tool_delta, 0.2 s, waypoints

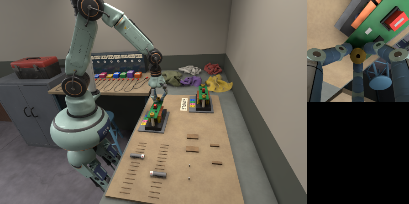R -15 482 869, 0 100 0, -100 0 5, 23, tips 0 -19 147, 17 10 147, -16 10 147. Base. Camera 1455, -5 50 87, 100 9 0

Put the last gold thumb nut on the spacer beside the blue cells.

R500500500500500500482t500503499i497498499m503498499 B500500500
